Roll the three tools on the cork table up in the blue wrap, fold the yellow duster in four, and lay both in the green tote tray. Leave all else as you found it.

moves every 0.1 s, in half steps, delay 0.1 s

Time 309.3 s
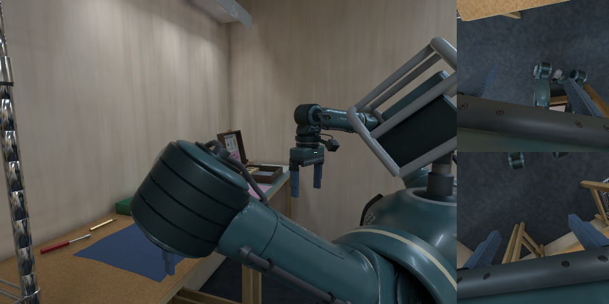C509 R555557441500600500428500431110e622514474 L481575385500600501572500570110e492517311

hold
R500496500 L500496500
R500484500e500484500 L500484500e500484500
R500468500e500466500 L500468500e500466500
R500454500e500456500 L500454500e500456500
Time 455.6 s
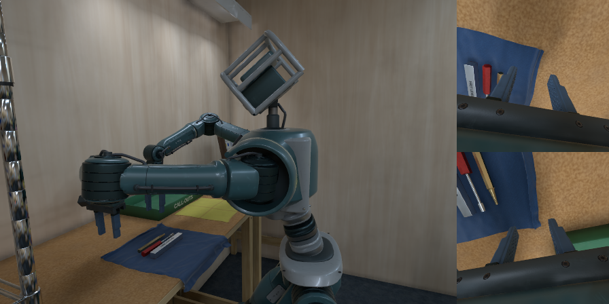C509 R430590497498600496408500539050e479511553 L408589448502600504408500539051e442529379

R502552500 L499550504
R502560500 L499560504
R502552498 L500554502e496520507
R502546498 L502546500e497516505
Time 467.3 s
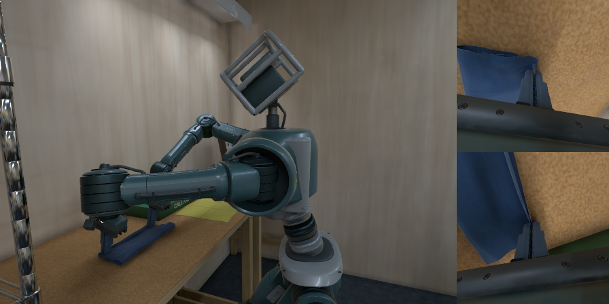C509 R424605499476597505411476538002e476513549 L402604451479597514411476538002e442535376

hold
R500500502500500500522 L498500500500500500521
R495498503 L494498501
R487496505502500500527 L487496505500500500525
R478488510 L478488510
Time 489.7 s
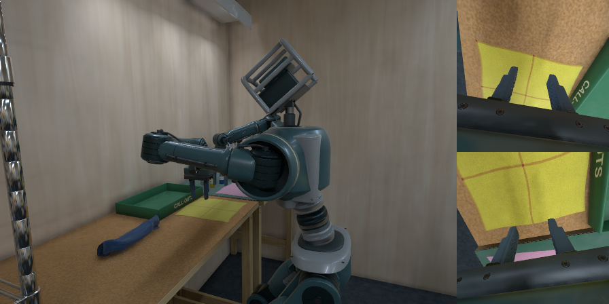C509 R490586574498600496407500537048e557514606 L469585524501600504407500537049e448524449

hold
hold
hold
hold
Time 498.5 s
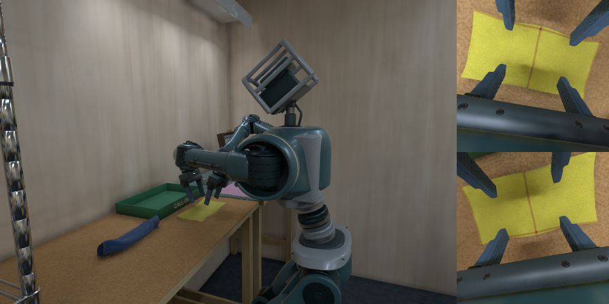C509 R480597540470595513540500592084e527515595 L464597548530595487459500409084e466537483

R500540500e487520495 L500538500
R500524500e493508496 L500524500
R500510500
R500506500500500500490 L500506500500500500490
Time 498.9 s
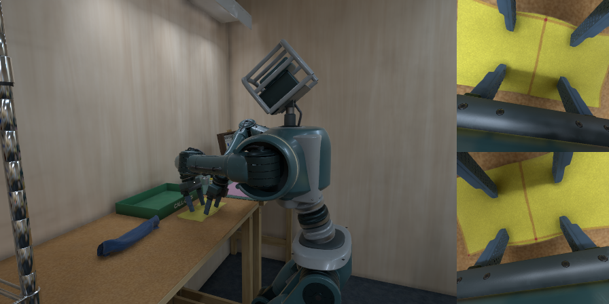C509 R479606540470594513540500591084e524520594 L463605548530595487459500409084e467542484

R500506502500500498490 L498506500500500500490
R497506503500502498490 L496506501500500500490
R495506505500502500490 L495506503500500500490
R495506505500500500490 L495506503500500500490
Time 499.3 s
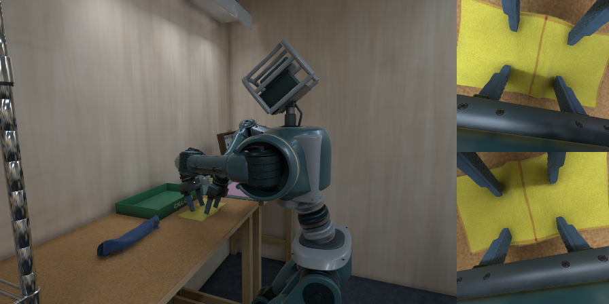C509 R479606540470594513541500591074e524520594 L463605548529595487459500409070e467542484

R495506505500500498490 L494506501500500500490
R493506505 L493506503500500500490
R493506505500500500490 L493506503500500500490
R495506505500500500490 L493506503500500500490
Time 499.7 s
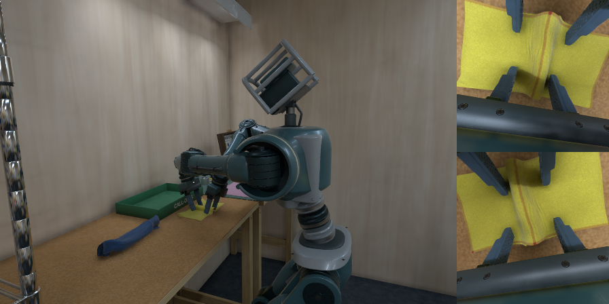C509 R478606540470595513541500591064e524520594 L462605549530595487459500409051e468542485

R495506505500500500490 L493506503500500500490
R495506505500500498490 L493506503500500500490
R495506505500500498490 L493506503500500500490
R495506503500500500490 L493506503500500500490
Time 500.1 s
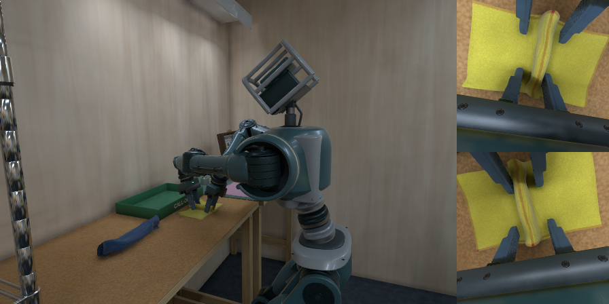C509 R477606541470595513541500591044e524520594 L461605549530595487459500409031e470543487

R497506503500500500490 L496506501500500500490
R499506504500500500490 L498506502500500502490
R500506502500500498490 L498506500500500502492
R502506502500500498490 L500506500500500500493
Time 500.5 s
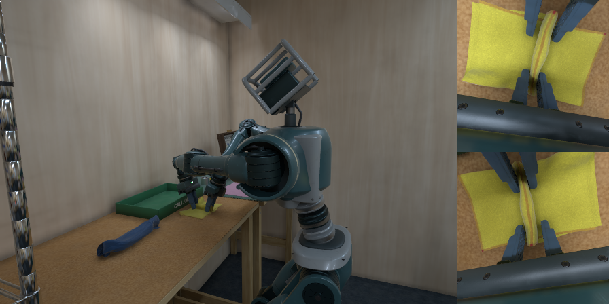C509 R477606541470594513540501591025e524520594 L461605549530595487459500409014e470543487

R502506502500500498490 L500506500500500500494
R502506502500500500492
R502506502500500498494 L500506502
hold
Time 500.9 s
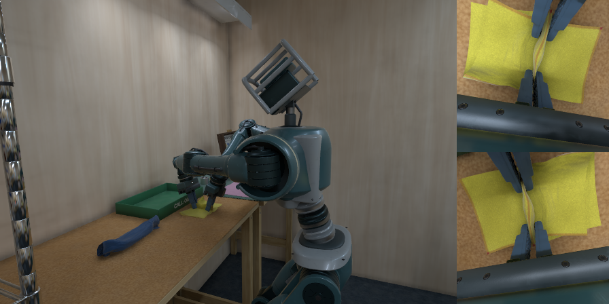C509 R476606541470594513540500591008e524520594 L461605549529595487459500409004e470543487

hold
hold
R500470500498498500500 L498470502500496498500
R498432502498496500500 L494434501500494498500
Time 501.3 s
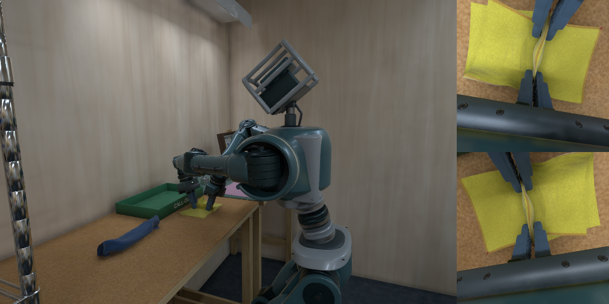C509 R477606541470594514541500591007e524520594 L461605549529595486459500409004e470543487

R495410503500494500500e530448504 L492412500500494500500
R495410503500492500500e531446500 L494412499500494500500
R489416506500488500500 L488416499500492500500
R481424510500482500500 L480424496500486500500
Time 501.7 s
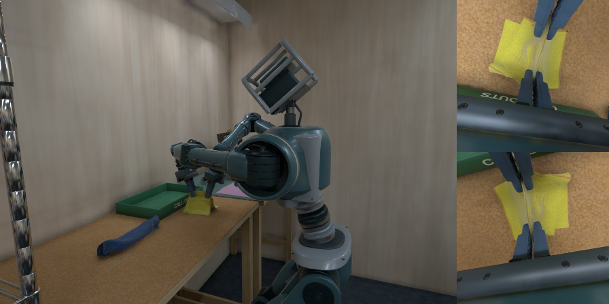C509 R476589542469594512537500593005e530510595 L459589549530595488463500407004e468534485

R470438518500462498500 L472438496500466500500
R459450522500442498500 L462452494500444500500
R449460526500432500500 L454462494500434500500
R445466529500428500495 L450464493500432500500
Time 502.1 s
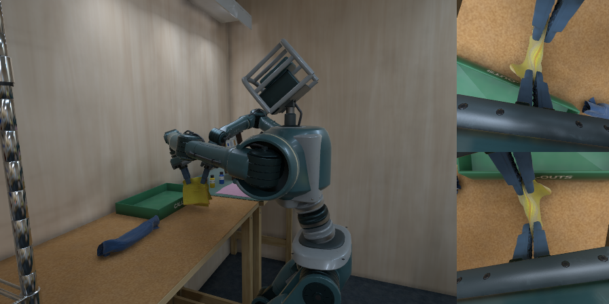C509 R469575545468595503510500599005e537508598 L454575549532595496487500401004e465527482

R438472530504428501500 L446472493500432500500
R432478530505428503500 L442478496502432500500
R420488530510430508500 L437486499507432506500
R409498532514430511500e453522480 L433494500512434511500
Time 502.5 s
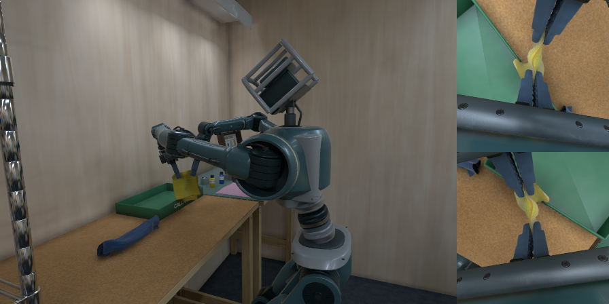C509 R456568551470595488459499591004e536513599 L442569547530595513537501407004e459523473

R403504530516432512500e441522469 L428500501514434513500
R404510529516434514500e438528464 L428506503514436511500
R408516527513448515500 L425514506514444513500
R411522524513462517500 L421520508513456515500e495498487
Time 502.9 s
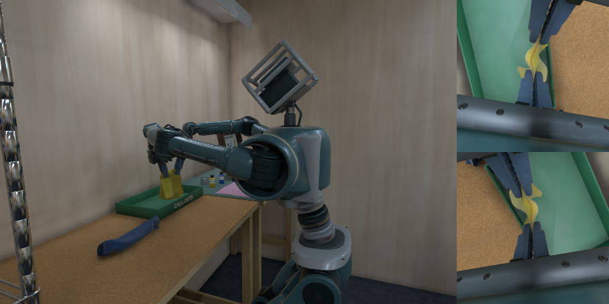C509 R436569558469593482421486560004e524518593 L427568548511594532576513436004e453521462

R412528520512474519500 L418526509512468519500e498506502
R419532517510480519500 L420530511510476521500
R442524514509486514500 L443526510507484514500
R465514509506492509500 L466516507504492509500
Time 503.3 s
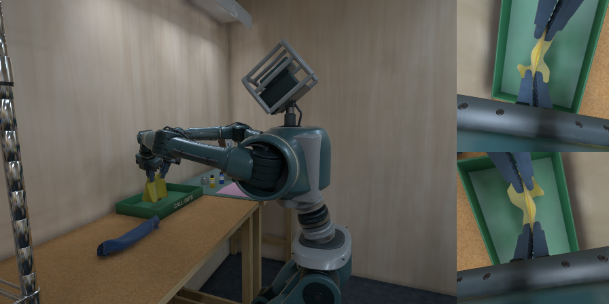C509 R417574562462591481413472540004e513525584 L410573550489591540587528460004e453523462

R485504503 L485506501
hold
hold
hold
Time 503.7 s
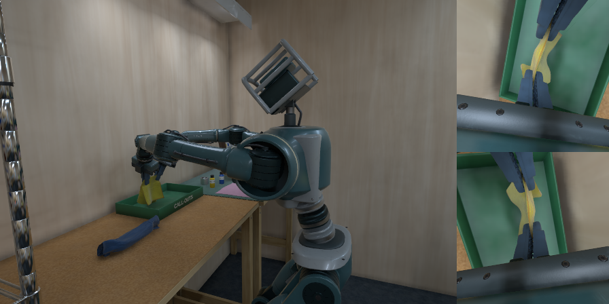C509 R413576563459589482413468537004e510527582 L405576550484589542587532463004e453525463

hold
hold
R500500500502498500500
hold
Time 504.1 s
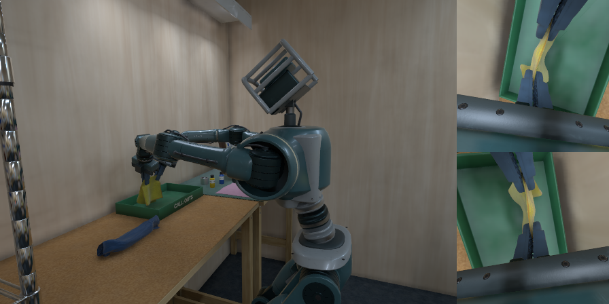C509 R413576563459589482413468537004e510527582 L405576550484590542587532463004e453525463

hold
hold
hold
hold
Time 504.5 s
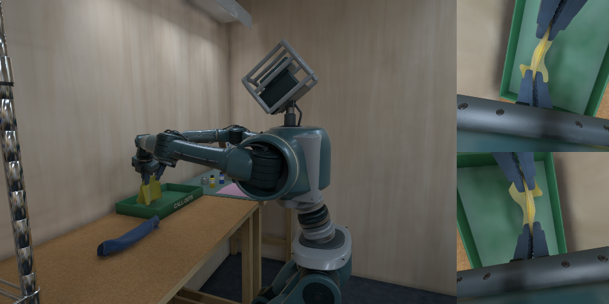C509 R413576563459589482413467536004e510527582 L405576550484590542587532463004e453525463

hold
hold
hold
hold
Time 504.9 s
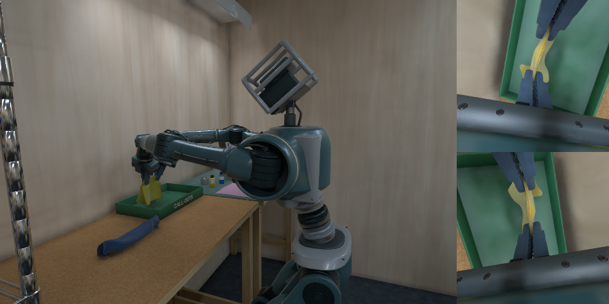C509 R413576563459589482413467536004e510527582 L405576550484590542587532463004e453525463

hold
hold
hold
hold
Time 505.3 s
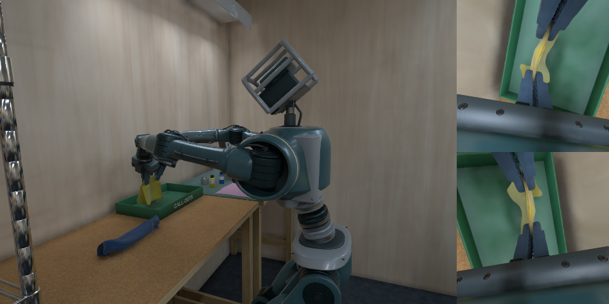C509 R413576563459589482413467536004e510527582 L405576550484590542587532463004e453525463

hold
hold
hold
hold
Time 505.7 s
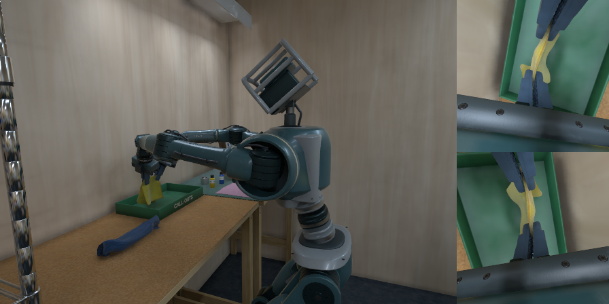C509 R413576563459589482413467536004e510527582 L405576550484590542587532463004e453525463

hold
R498522502500500502500 L498522502
R497544503 L498544502502500502500
R504552499501500504500 L504552499503500505500
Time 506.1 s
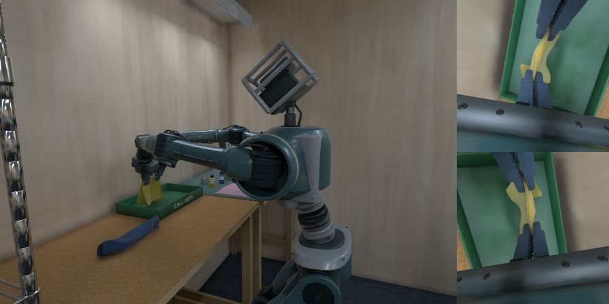C509 R413577563459589482413467536004e510528582 L405577550484589542587533463004e453526464

R516544493503500507500 L516544493503500507500
R529538488505500507500 L530538486503500507500
R538538486505500507500 L538536484503500507500
R541540482503500507500 L541540482503500507500
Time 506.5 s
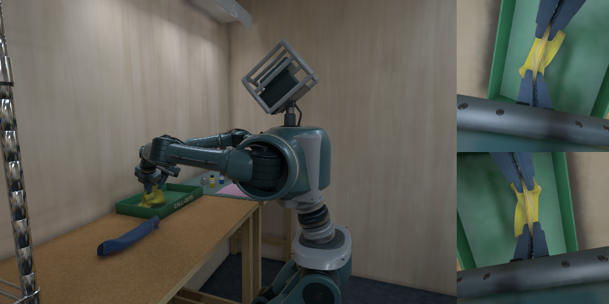C509 R416588562455588484414463536004e514532587 L408587549480588543586537464004e450528458

R538542484503500507500 L541542482505500507500
R536540485503500507500 L538540484505500507500
R536536485502500509500 L536534485503500507500
R534528487502500509500 L534528487503500507500
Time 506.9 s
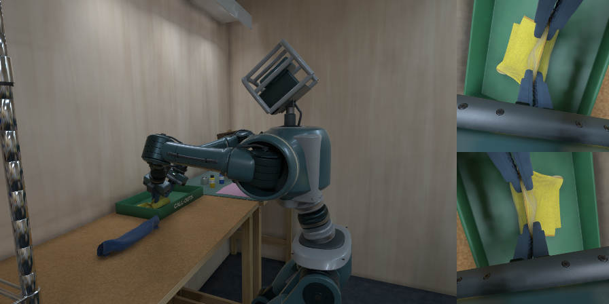C509 R424596559451586486416458535004e520533593 L417596546475585546583543465004e448526451

R527522487503498507500e514496511 L529522488503500507500
R516512491 L516512491
R507504497502500500500
L500500500
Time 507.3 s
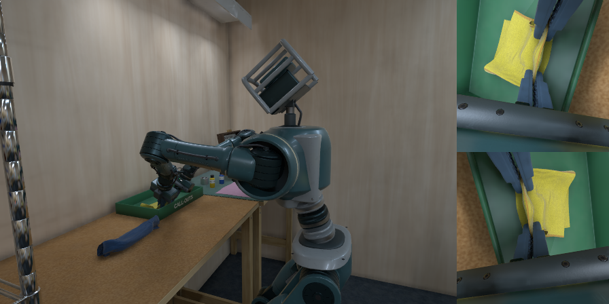C509 R430601556446583486418453534004e524533596 L422600543472583547581547466004e448524449

hold
hold
hold
R498500502
hold
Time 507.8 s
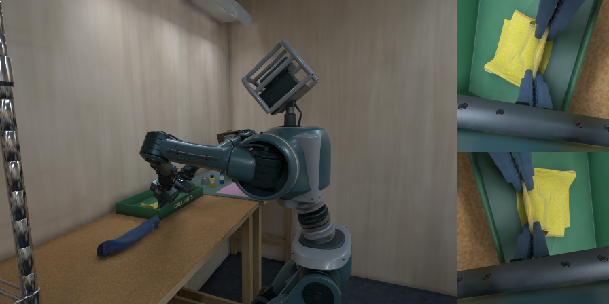C509 R430601556447584487418453534004e524532596 L422600543472583547581547466004e448524449

hold
hold
R484472509 L484472507
R468446514 L468446514
R462432516 L460434516
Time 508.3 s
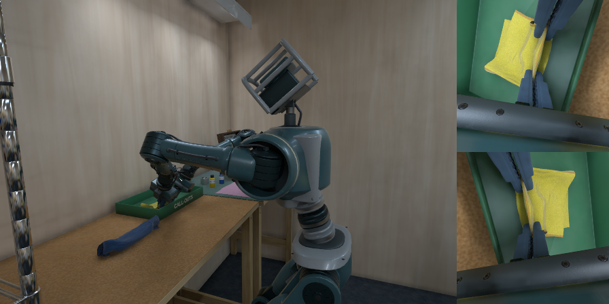C509 R429599557447584487418453534004e524532595 L421598544472584547582547466004e448523450

R459438518 L458438516
R453442521500500500500 L453442519
R450448522 L448448522498500500500
R448458522500500498500 L446458523498500498500
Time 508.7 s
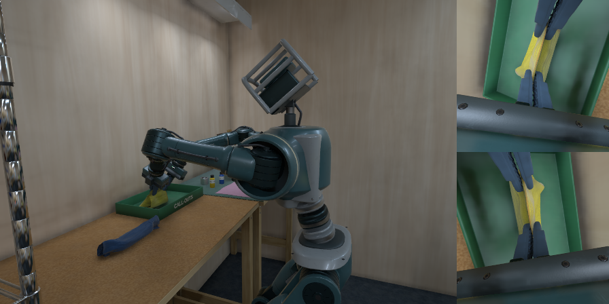C509 R420586561447584487418454534004e520528592 L412585547472584547582547466004e449522451

R448470524498500498500 L446470523
R448484522498500498500 L446484521498498498500
R453494521 L451494520
R466500515 L464500515500500500500
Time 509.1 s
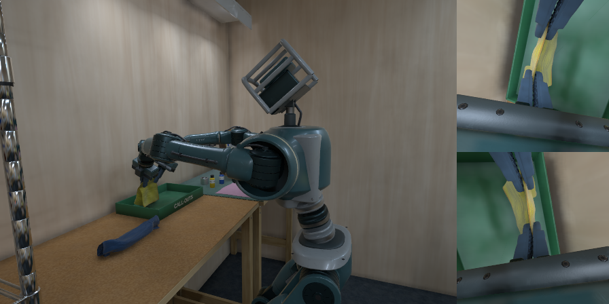C509 R408579565449585486417456534004e511529583 L401578552474585546583544465004e452526462

R479500510500500500500 L478500508500500500500
R491500504 L489498504
R498500502
hold
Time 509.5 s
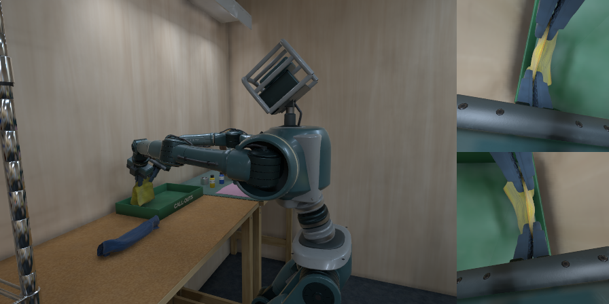C509 R403579567449585485417456534004e506531577 L396578554475585546583543465004e456530470

hold
hold
hold
hold
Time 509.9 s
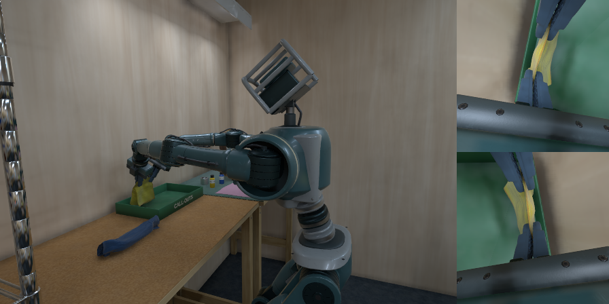C509 R403579567449585486417456534004e506531577 L396578554474585546583544465004e456530470

hold
hold
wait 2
R502518498502500502500 L503518497502500502500
R509536498 L509534494
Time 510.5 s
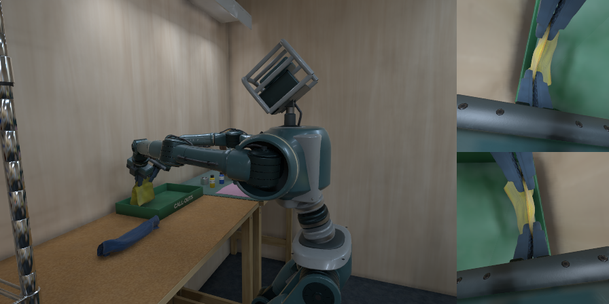C509 R403579567449585486417456534004e506531577 L396578554474585546583544465004e456530470

R518540494502500502500 L519540490502500502500
R524534491502500502500 L525534487501500504500
R532530486502500502500 L532530484
R535532487502500502500 L534530485
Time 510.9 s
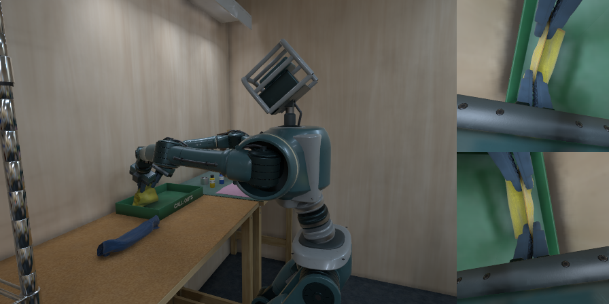C509 R406586566447584486418454534004e510533582 L399586553472584547582546466004e452530462

R538532486 L536532483
R538534486 L538534484
R536532485e520496521 L538532484e495488476
R538532486 L538530484e497482483
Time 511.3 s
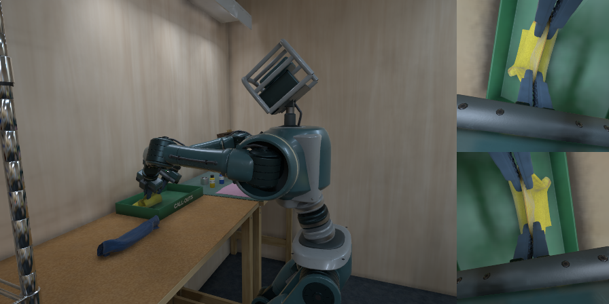C509 R414593563446583487419453534004e516534589 L407592549472584547581547466004e449528456

R538526486 L538528484500500500500
R538522484 L539524482
R534516485 L534516483
R531514488 L532512486
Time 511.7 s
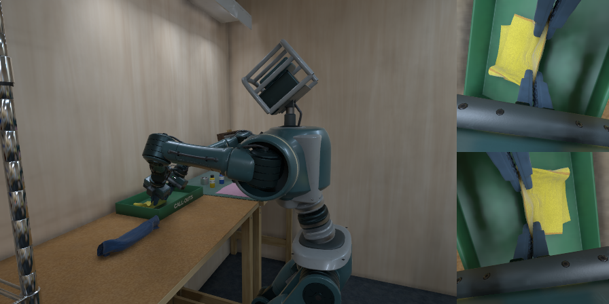C509 R423599559447583487418453534004e520533593 L415598546471583547581547466004e449525452

R529510488 L529508488
R527506489 L527506487
R518504494 L516504491
hold
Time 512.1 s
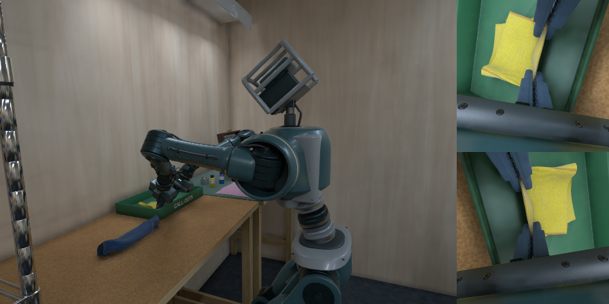C509 R429601557447583487418453534004e523533595 L422600543471583547581547466004e448523450

hold
L500500500
R500500500500500500520 L502500500500500500520
R502498500 L502498498
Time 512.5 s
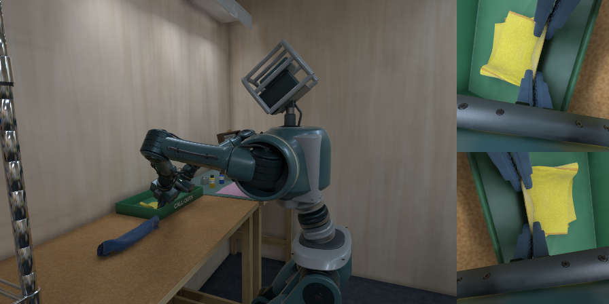C509 R430601556447584487418453534005e524533596 L422601543471583547581547466005e448522450

R504492499500500500517 L504494499500500500517
R514476493 L513476495e497492485
R523460489 L524458491500500498500e495488474
R525442487498500491500 L525442489496500491500e499480477
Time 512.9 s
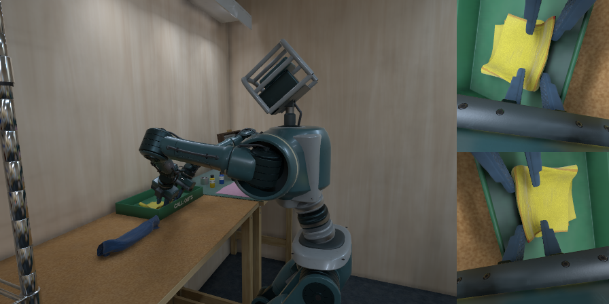C509 R432598556447584487418453534026e525531596 L424597542472584547581547466026e448521449

R525436489494500482500 L524438491492500482500
R516448491491500484500 L518450494493500484500
R509470494494500489500 L511470496496500489500
R505486497 L504486499
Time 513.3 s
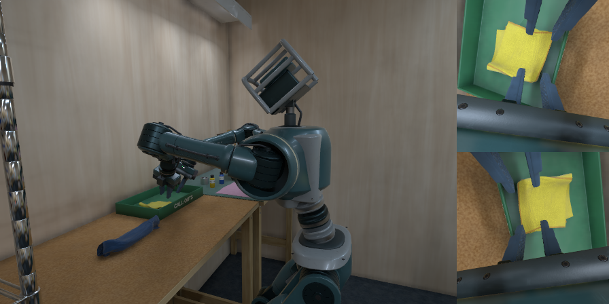C509 R436587554455588483414463536026e527525597 L429586540480588543586537464026e448517445

hold
hold
hold
R475506511504502501493 L487498466493500494505
R453510521508504500485 L473496433486498491509
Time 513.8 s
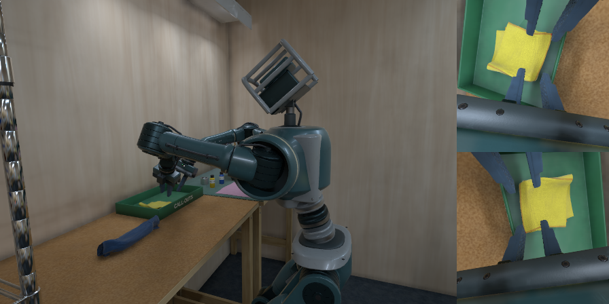C509 R437585553456588483414464536026e527524597 L429585540481588543586536464026e448517444

R444512521509504498500e460504469 L467494417484498488500
R444510521508504500492e460504467 L470496420484498488505
R446516523512506501500e457506462 L470494420484498488500
R446524523516506499500 L473494427484498488500
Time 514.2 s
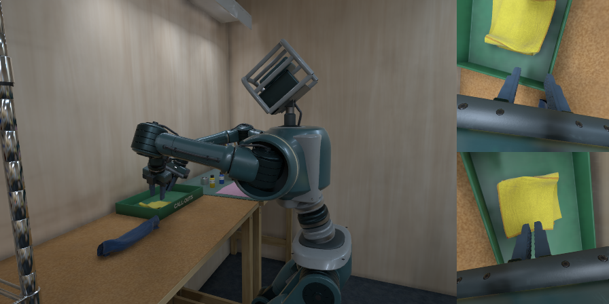C509 R426588558456589489415463536007e519526591 L423584524488594533589525462040e447517434

R445530519518508500500 L481496453489498494500
R445534519521508498493
R445536519521508498500 L500500498
R447536519520510500500 L500500500
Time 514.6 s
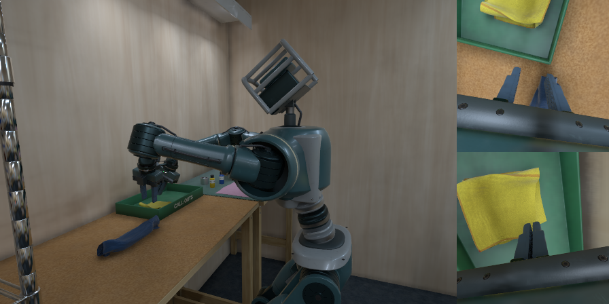C509 R415593562457590501416459536002e509529580 L419583514492596526591518461040e447516429

R460534514518508500500
R471530510512506501500
R484526507506502501500
R495524503
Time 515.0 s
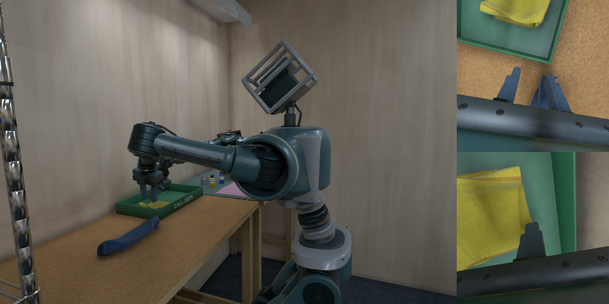C509 R405601565458590516417456535000e500536567 L419583514492596526591518461040e447516429

R500514500
hold
hold
hold
